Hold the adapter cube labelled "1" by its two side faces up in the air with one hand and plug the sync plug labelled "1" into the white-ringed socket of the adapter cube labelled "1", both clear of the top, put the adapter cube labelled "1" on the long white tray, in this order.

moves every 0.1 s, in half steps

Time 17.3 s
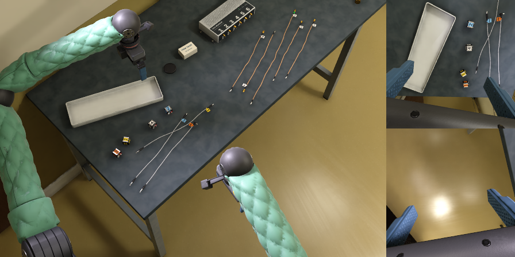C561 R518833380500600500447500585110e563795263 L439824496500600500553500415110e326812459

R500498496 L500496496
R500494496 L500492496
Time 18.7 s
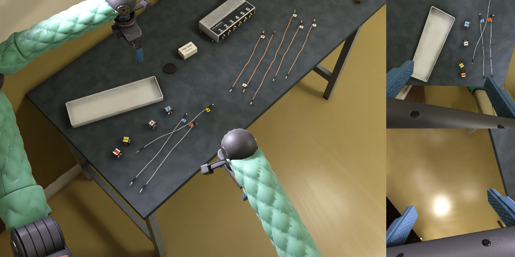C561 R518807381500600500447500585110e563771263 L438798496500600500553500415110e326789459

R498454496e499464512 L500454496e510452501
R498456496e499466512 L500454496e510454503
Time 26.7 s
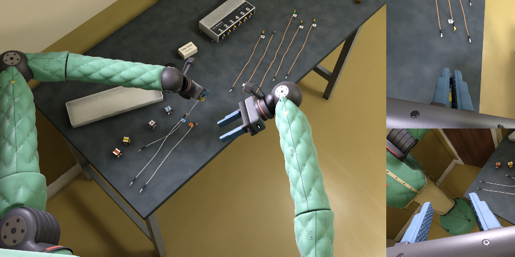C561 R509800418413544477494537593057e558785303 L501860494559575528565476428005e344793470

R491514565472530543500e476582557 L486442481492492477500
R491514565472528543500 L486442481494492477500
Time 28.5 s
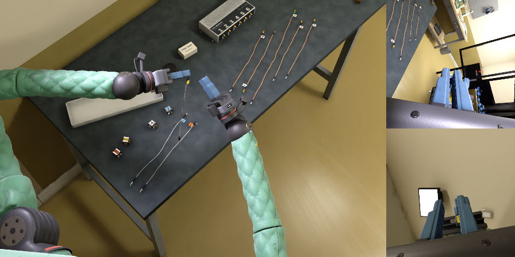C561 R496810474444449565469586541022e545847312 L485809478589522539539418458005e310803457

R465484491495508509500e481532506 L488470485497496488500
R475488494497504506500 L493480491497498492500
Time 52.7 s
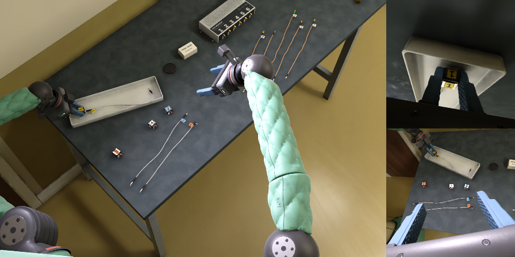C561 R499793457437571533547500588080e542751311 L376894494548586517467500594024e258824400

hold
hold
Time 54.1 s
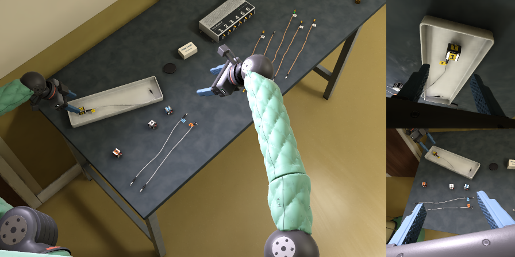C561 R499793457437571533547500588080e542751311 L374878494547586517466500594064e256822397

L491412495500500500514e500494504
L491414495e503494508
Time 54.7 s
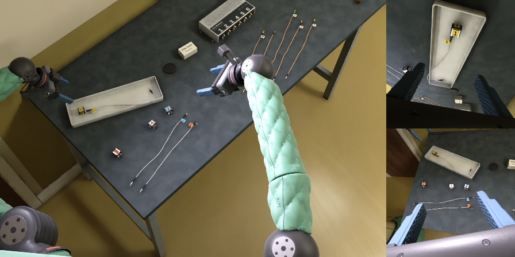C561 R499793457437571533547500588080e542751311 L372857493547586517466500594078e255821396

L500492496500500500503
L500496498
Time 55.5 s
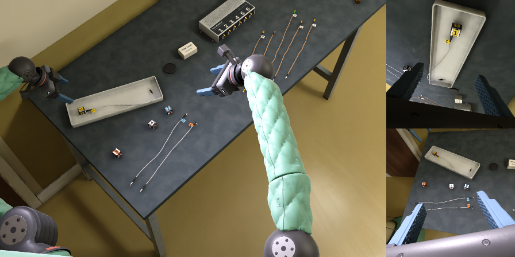C561 R499793457437571533547500588080e542751311 L372857493547586517466500594081e255821396

hold
hold
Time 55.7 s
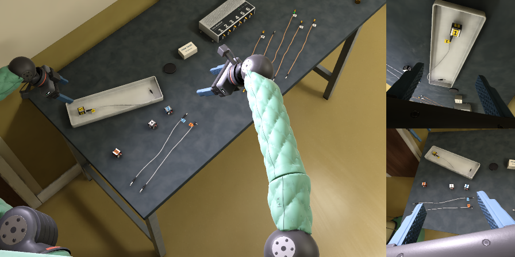C561 R499793457437571533547500588080e542751311 L372857493547586517466500594081e255821396

done
